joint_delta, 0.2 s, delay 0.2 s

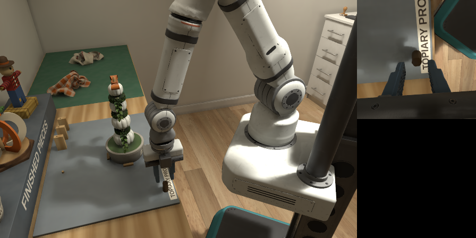R joints -43 28 135 -1 18 -85, 329 250 71, 0 -1 -100, -78 -62 0, 34. Torso joints 489. Base. Camera 41 760 668, 35 -76 -55, -91 -41 -2

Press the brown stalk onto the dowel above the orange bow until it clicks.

R501556499503443497493
